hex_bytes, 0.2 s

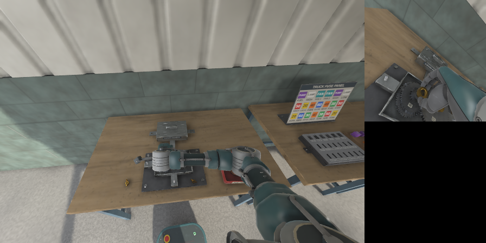R -104 642 325, 1 100 4, -8 -4 100, 24, tips 14 24 124, 22 62 125, 4 62 126, -12 56 122, -28 58 110. Base. Head -8 47. Camera 1569, 0 73 68, 100 0 0

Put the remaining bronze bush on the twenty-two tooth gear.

80280885E800800800E8B800800800800800800800800800800800800800800800800800800800800
